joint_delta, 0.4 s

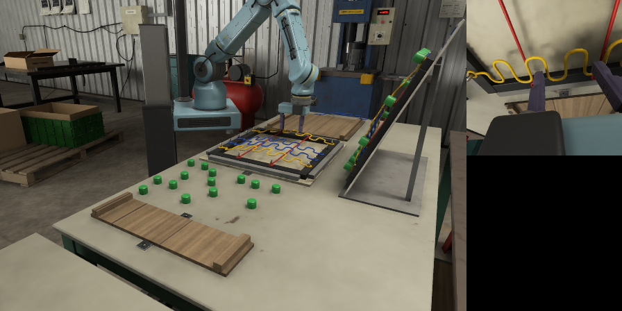R joints 41 42 -16 111 12 35 49, 349 -382 54, 0 0 -100, -78 63 0, 60. Torso joints 546. Base. Camera -49 -1451 375, 14 92 -36, 99 -15 0

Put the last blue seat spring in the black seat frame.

R385490474492507529597500 B500500500
